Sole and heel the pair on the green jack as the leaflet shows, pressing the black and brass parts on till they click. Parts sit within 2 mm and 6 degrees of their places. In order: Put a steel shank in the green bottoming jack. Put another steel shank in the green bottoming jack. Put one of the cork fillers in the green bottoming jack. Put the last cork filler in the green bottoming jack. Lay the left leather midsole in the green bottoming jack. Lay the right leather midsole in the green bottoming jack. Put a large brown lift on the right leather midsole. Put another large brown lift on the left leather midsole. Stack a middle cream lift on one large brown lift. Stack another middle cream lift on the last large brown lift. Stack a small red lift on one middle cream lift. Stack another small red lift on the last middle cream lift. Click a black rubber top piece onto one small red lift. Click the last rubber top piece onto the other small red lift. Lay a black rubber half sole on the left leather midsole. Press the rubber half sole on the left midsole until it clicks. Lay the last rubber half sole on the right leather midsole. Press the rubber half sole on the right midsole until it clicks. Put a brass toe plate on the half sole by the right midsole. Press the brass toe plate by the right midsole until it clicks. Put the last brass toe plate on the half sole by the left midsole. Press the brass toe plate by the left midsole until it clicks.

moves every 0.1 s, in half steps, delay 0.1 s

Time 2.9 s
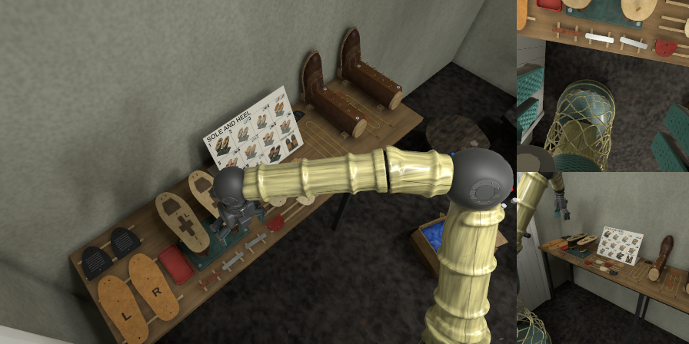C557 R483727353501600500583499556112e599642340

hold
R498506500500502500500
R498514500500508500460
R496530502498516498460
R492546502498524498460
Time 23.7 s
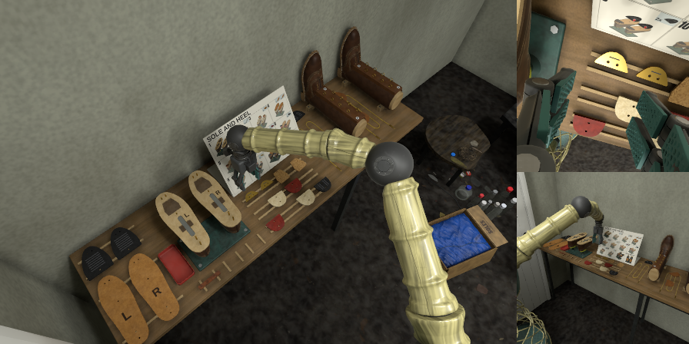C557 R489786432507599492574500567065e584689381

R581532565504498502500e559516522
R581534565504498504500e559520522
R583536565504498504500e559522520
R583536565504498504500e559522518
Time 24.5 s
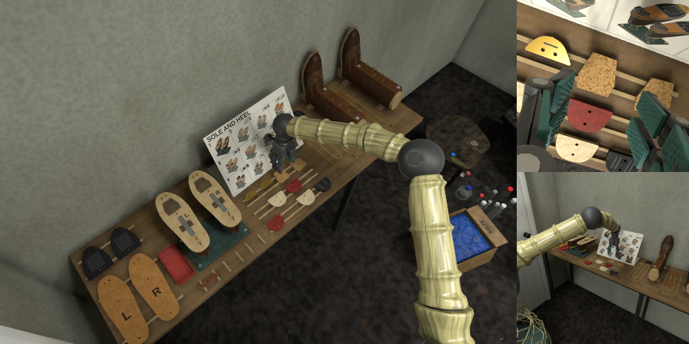C557 R525802460502600498572500570065e609699389

R574540555504498502500e547534514
R556546542504498502500
R537548528
R519538513
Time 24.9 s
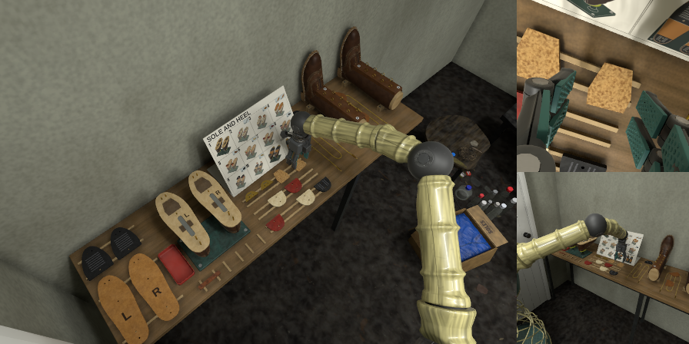C557 R537810469500600499571500571065e615704391

R504526502502500500500
R498512498
hold
hold
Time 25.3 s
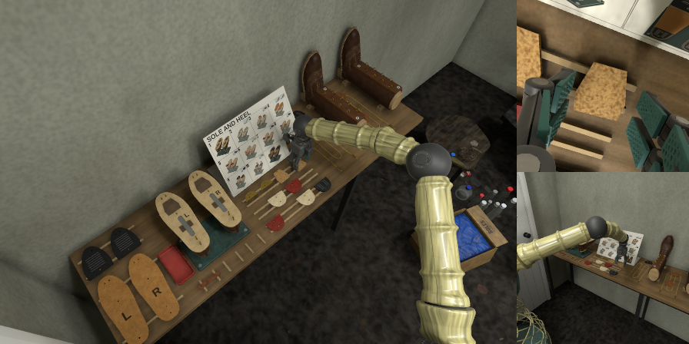C557 R539815470500600500571500571065e616708392

hold
hold
hold
R498498498
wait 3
R500510496
R500522496
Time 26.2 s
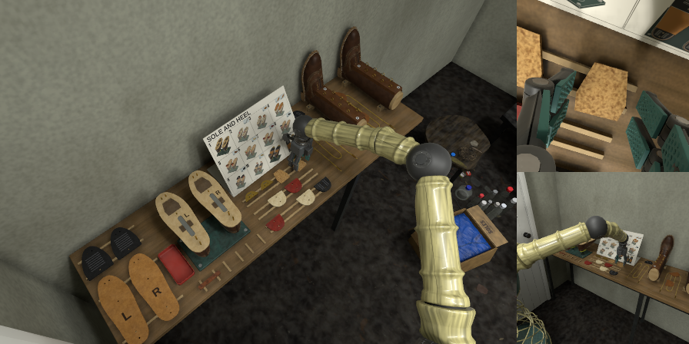C557 R539815469500600500571500571065e616708392

R500524496
R500518498
R500508498
R500502498
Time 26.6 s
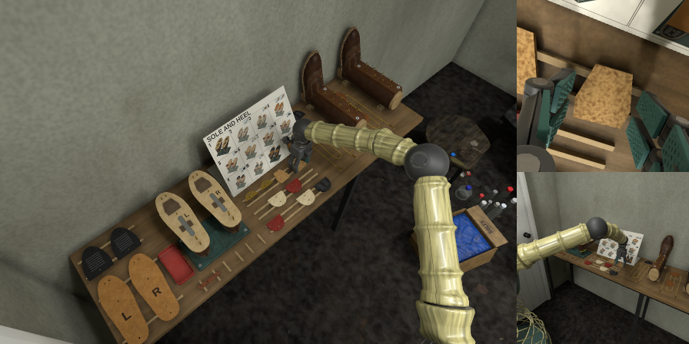C557 R539820469500600500571500571065e615709393

R500500500500500500483
hold
hold
hold
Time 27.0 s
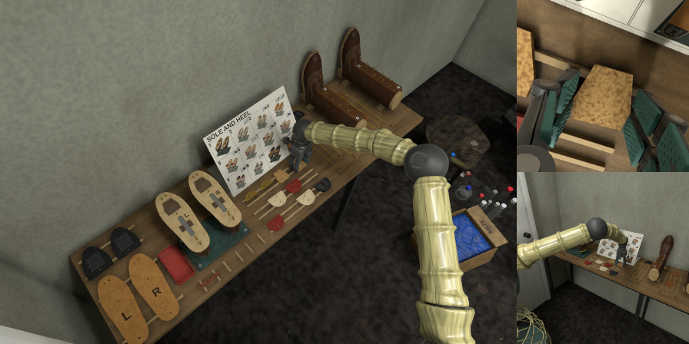C557 R539820469500600500571500571055e615709393

hold
hold
R500484498500500500490
R496468496
R482446491e502478492
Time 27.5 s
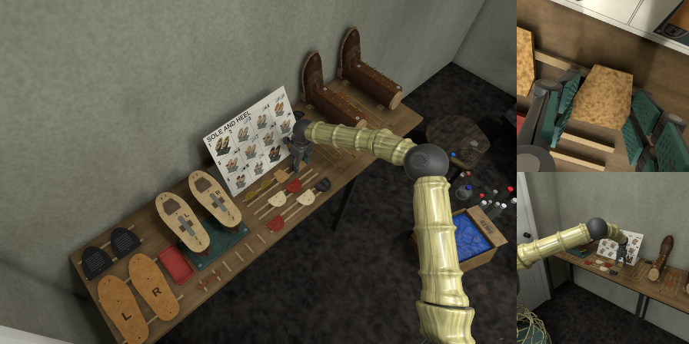C557 R539818469500600500571500571055e615708392

R463436482
R441436472500502500500
R420446463
R410454460500502500500e445476488
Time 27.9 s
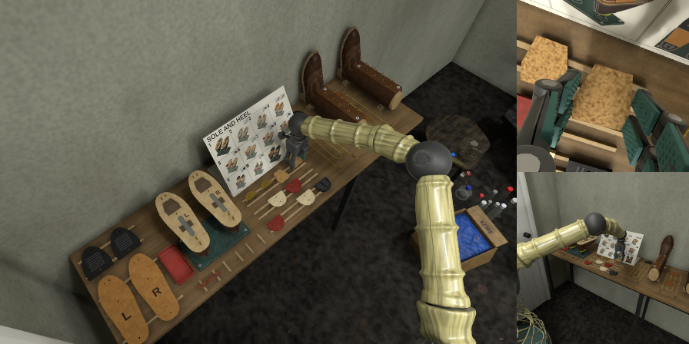C557 R532807466500600500571500570055e613703391

R406458458500502500500e443482488
R408460458500502500500e441484488
R408460458500502500500
R408460458500502500500
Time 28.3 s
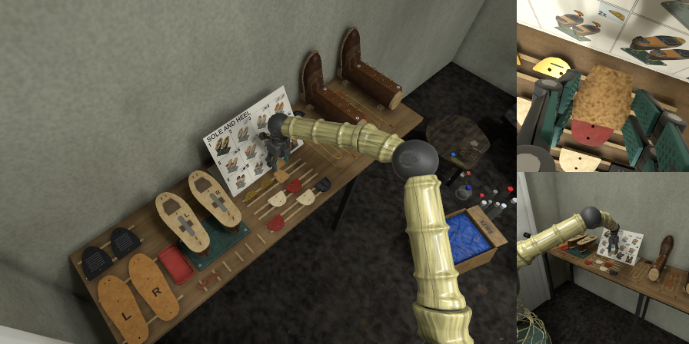C557 R512798457500600500572500569055e600698388

R406462458500502500500
R406460460500504502500e437492485
R408462458e439494485
R410462460500502500500e435494481
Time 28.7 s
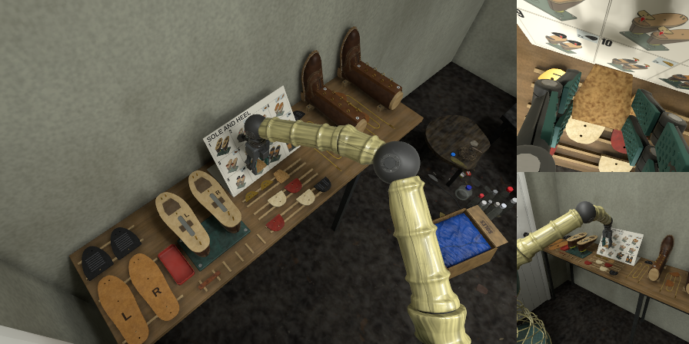C557 R490788447500600500574500567055e583694383

R408464458500502500500
R406466458
R406468456500502500500
R406470456e427508473
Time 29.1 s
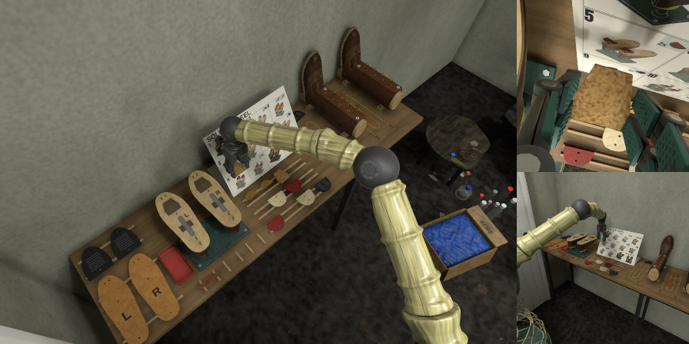C557 R472782440500600500575500567055e571693379

R406476454500502502500e429514475
R410486454500502502500e429516473
R414496456500502500500e429520471
R432514465500502500500e443524478
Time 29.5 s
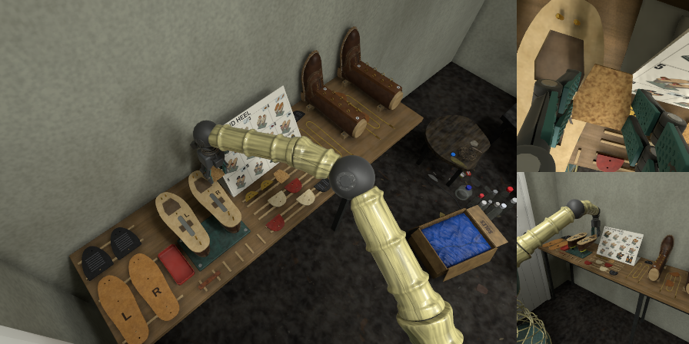C557 R450777429500600500576500565055e551697371

R455530476
R480534489
R494524498
hold
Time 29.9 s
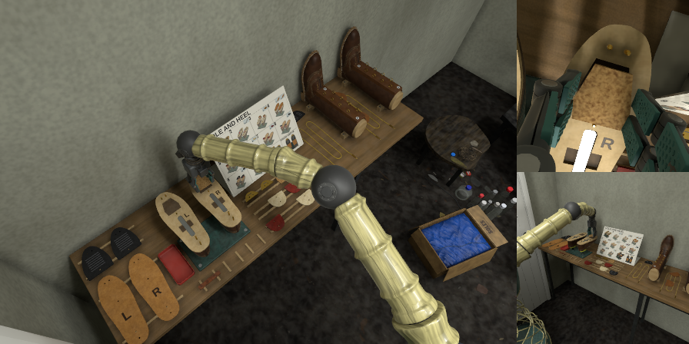C557 R441781424500600500576500565055e545701369

R502504498
hold
R500500500
hold
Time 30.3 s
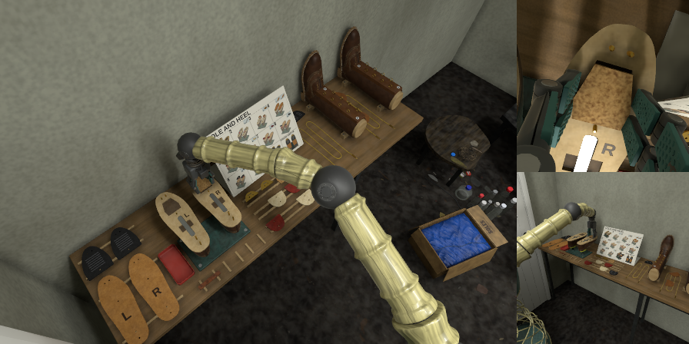C557 R441783424500600500576500565055e545701370

R500506500
R500514500
R500514500
R500508500
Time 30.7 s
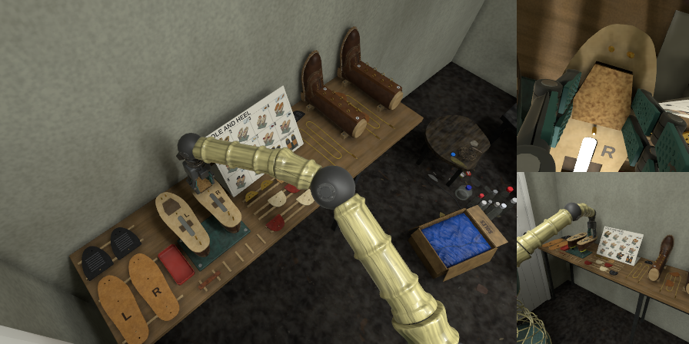C557 R441784424500600500576500565055e545702370

hold
hold
hold
R500502500500502500500
hold
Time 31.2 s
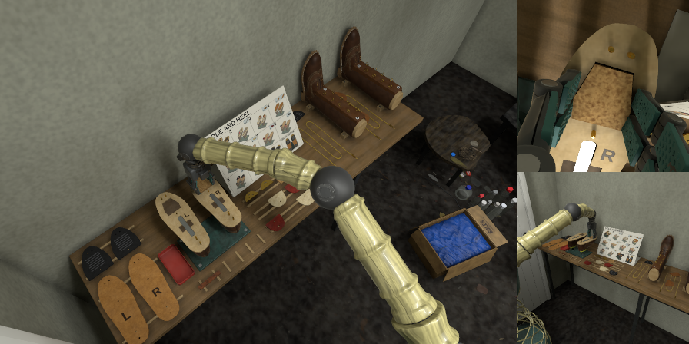C557 R441785425500600500576500565055e545702370

hold
R500500498500500502510
R500498500500500502507
hold
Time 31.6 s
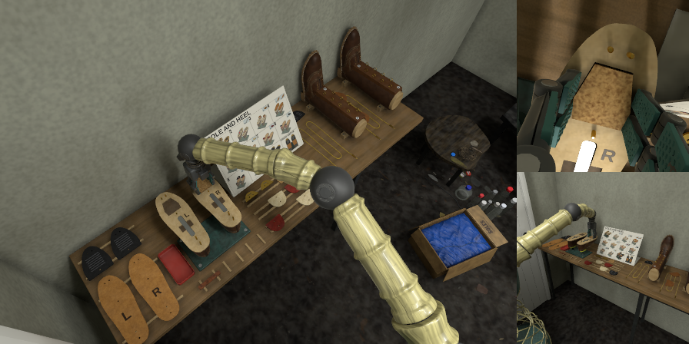C557 R441785424500600500577500564064e545702370

R500496500
R500484498
R504470500
R524458509
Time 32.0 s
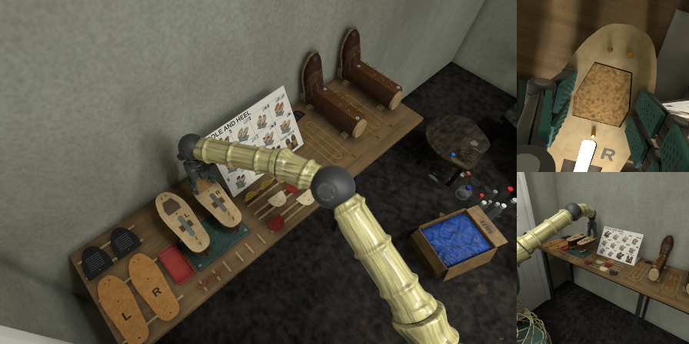C557 R441783425500600500577500564062e546700370

R549456522e547470514
R576472535e567472525
R592494542e577476529
R598510542e579478529
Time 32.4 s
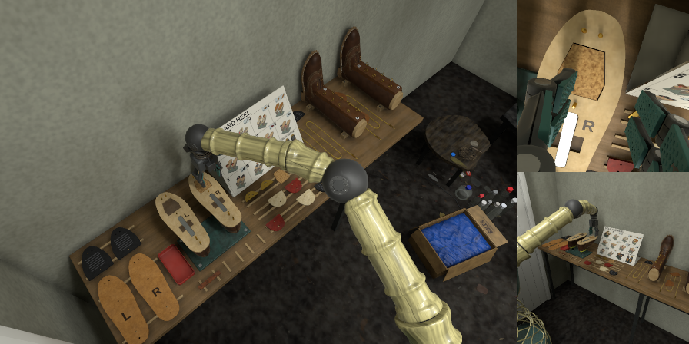C557 R454777430500600500577500564062e559694374

R596518540e579486529
R596528540500498498500e575494527
R594538540e571500525
R590546536e569504523
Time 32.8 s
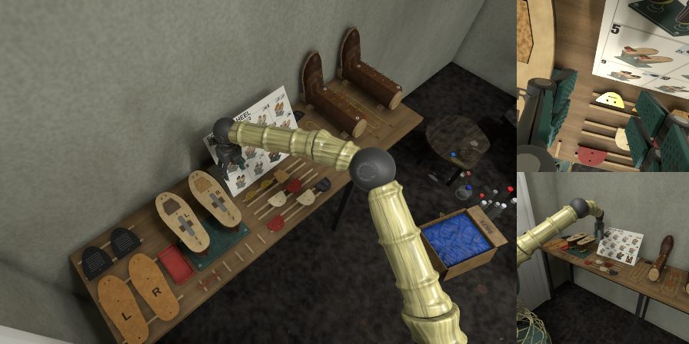C557 R474781439500600500576500565062e576692380

R587550532e567508523
R587552532e565512521
R585552532e563514519
R587552532e561516519
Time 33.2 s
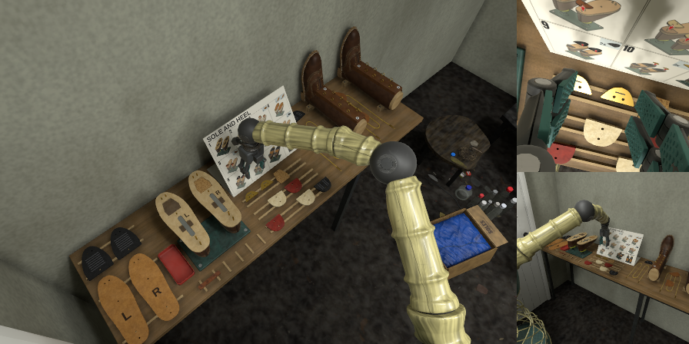C557 R491791445500600500576500565062e586693384

R587552532e561518517
R583552533
R575554529500498500500
R553552522
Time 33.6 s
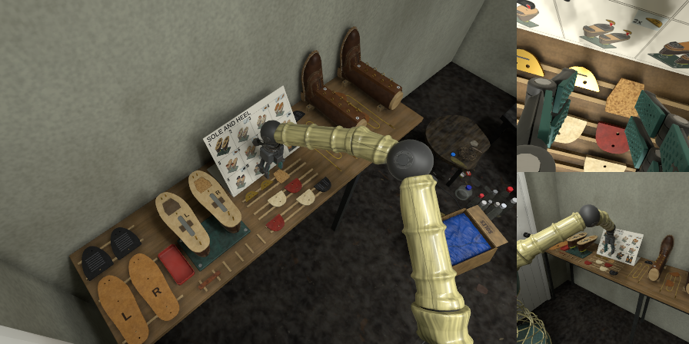C557 R510803452500600500576500565062e599697388

R535552513
R514540503
R504526500e502516506
R500512498
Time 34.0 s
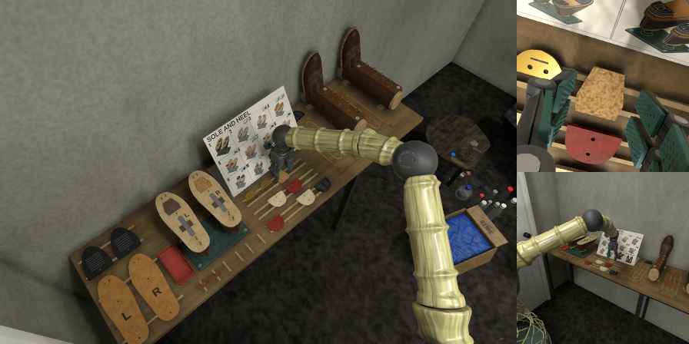C557 R518814456500600500575500566062e604703390

hold
hold
R498510498
R500522498
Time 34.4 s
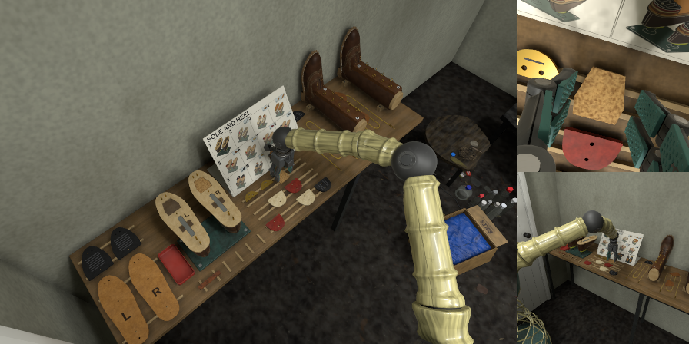C557 R519815456500600500576500565062e603704390

R500524498
R500518500
hold
R500502498
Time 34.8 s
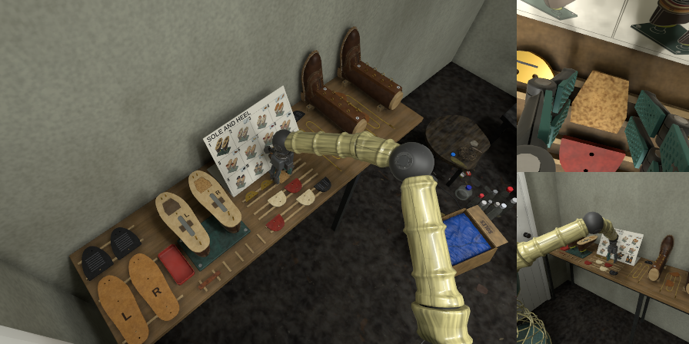C557 R519820455500600500576500565062e603705391

R500500498500500500486
hold
hold
hold
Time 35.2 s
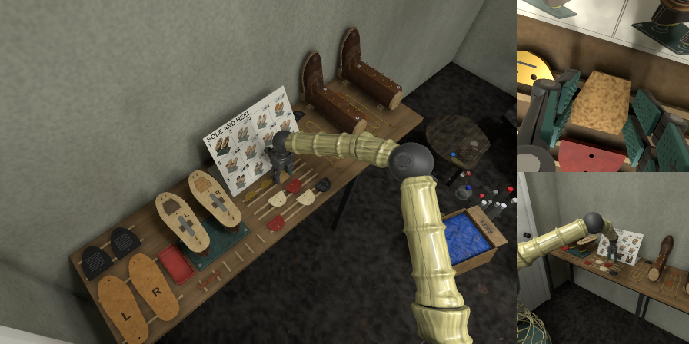C557 R519820455500600500576500566056e603705391

hold
hold
R500500500500500500490
hold
R500502500
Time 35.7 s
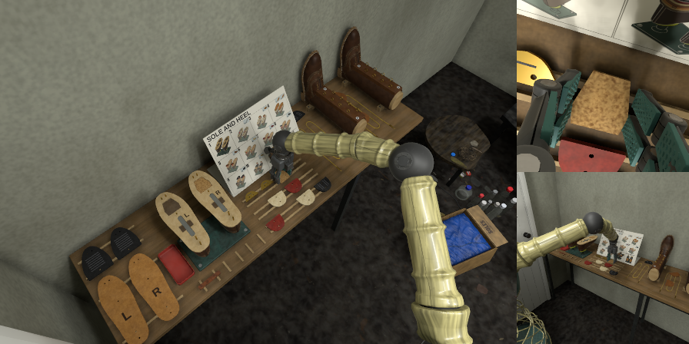C557 R519820455500600500576500566056e603705391

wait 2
R500488500
R498470500
R488446495500504500500e502476492
R472430489500506500500e493470488
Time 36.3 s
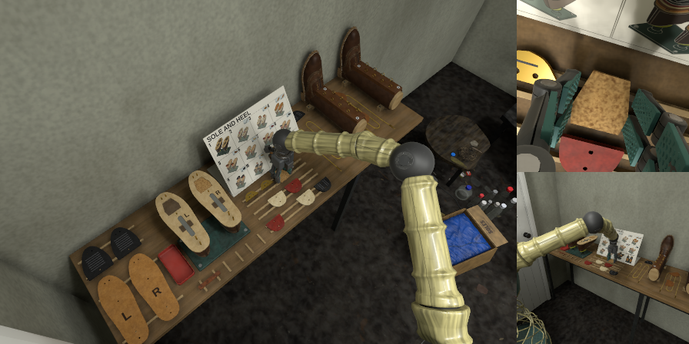C557 R519816456500600500576500565056e603703390

R449424484500506500500e473466483
R433430477500506500500e457470482
R421434473500506498500e447474480
R417438473500508500500e441478482
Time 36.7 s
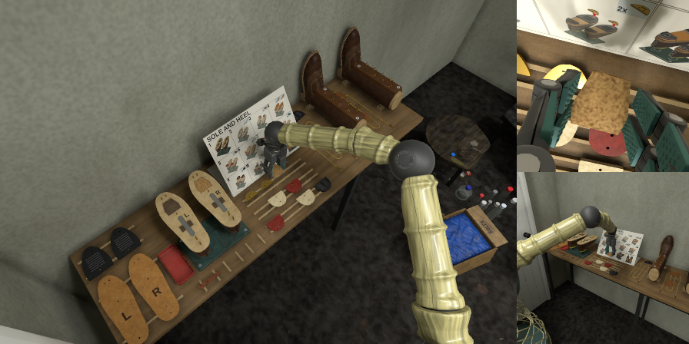C557 R507801452500600500579500561056e595696386

R417438473500506500500e441480480
R419438473500506500500e441482478
R419438473500508500500e441486478
R419438473500508500500
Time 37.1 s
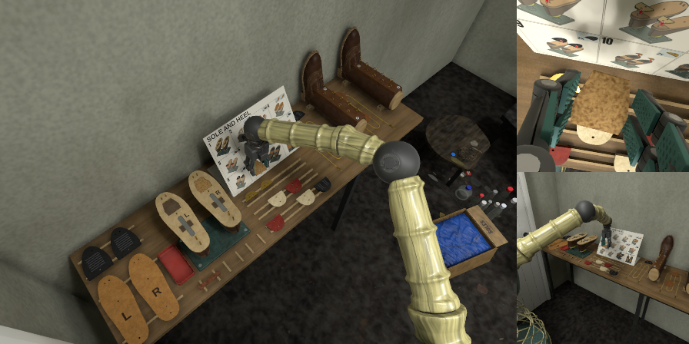C557 R492789447500600500582500558056e585693383

R421440475500506500500
R427444475500506500500
R439450479
R451460484500504502500
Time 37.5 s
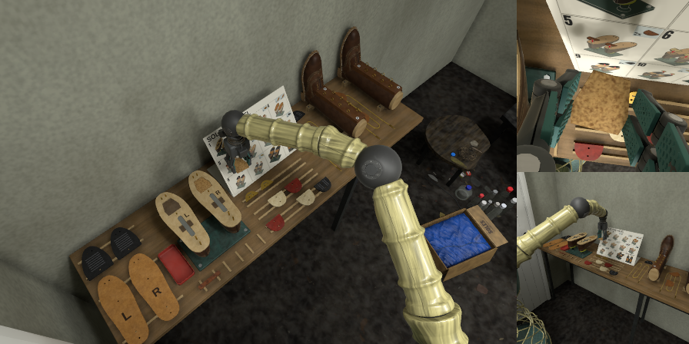C557 R473775441501600500585500553056e569690376

R468474489500504502500
R480484493e486504497
R490492496
hold
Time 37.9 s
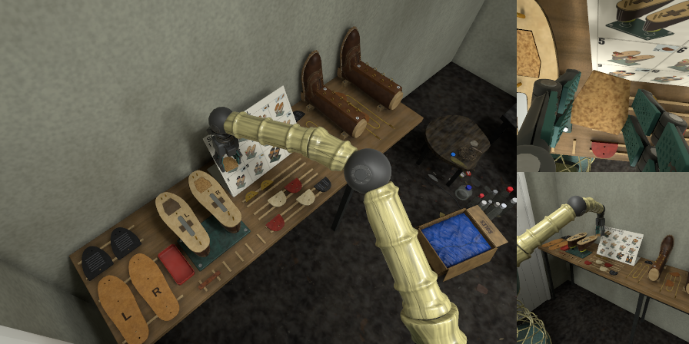C557 R466770439500600500586500551056e566690375

hold
hold
B500500505
B500500519
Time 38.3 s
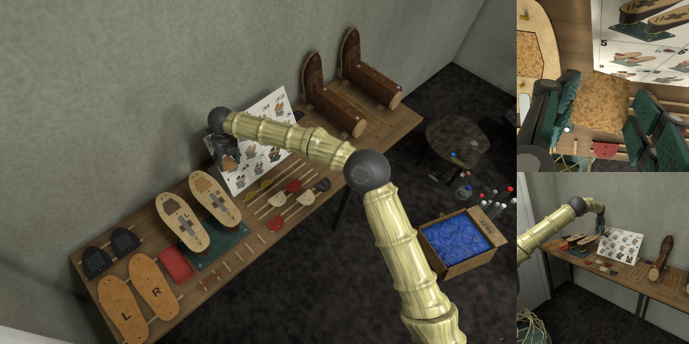C557 R465770439500600500585501552056e565690375

R496500498 B500500536
R492500494 B500500550
B500500555
R498498496 B500500551
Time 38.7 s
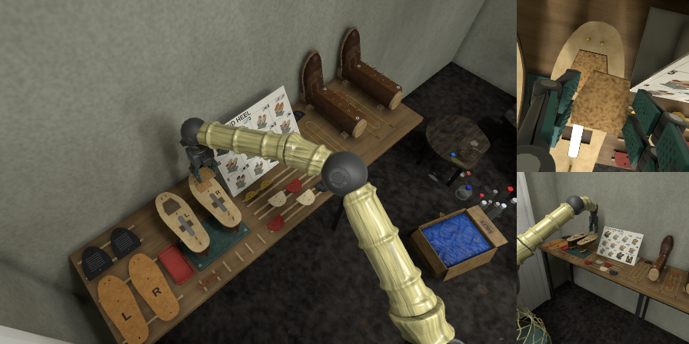C557 R437770422500600500578500563056e544690372

B500500539
R504500504 B500500521
R504500504
R506498504
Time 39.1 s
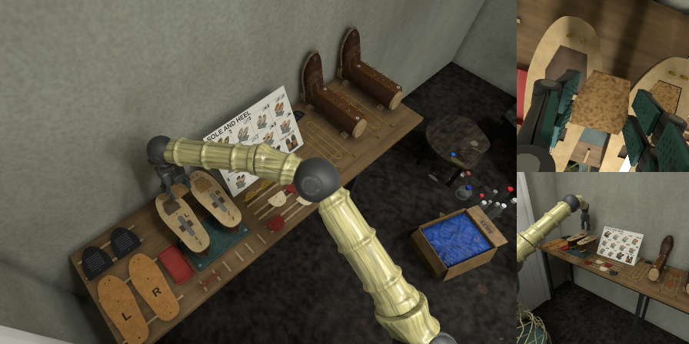C557 R423770411500600500573500568056e534690369

hold
hold
hold
hold
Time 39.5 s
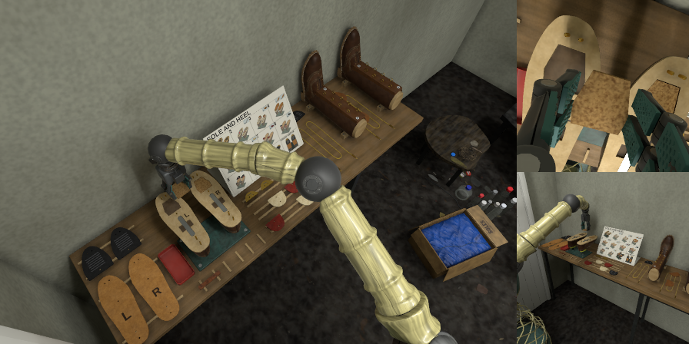C557 R423770411500600500573500568056e534690370

hold
hold
hold
R490500490
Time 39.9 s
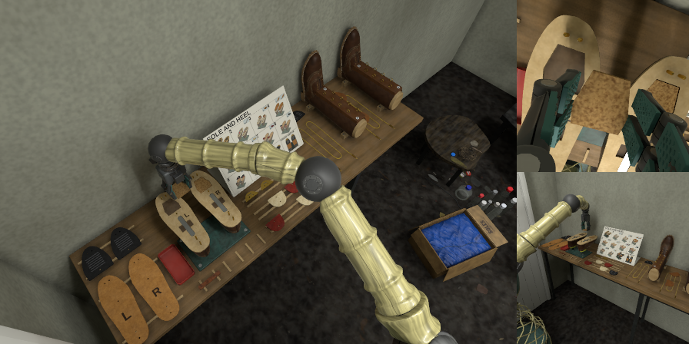C557 R424770411500600500573500568056e534690370

R477504481500502500500
R461514466500504500500
R450528456500506500500
R458546464502506500500
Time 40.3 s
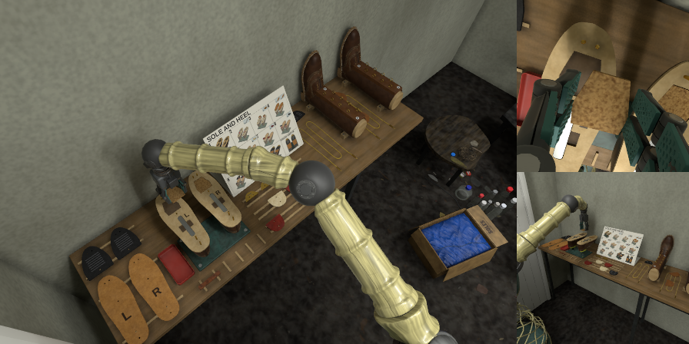C557 R416773405500600500575500566056e527692366

R475554479
R492546492500502500500e490524506
R498530498
R500514500
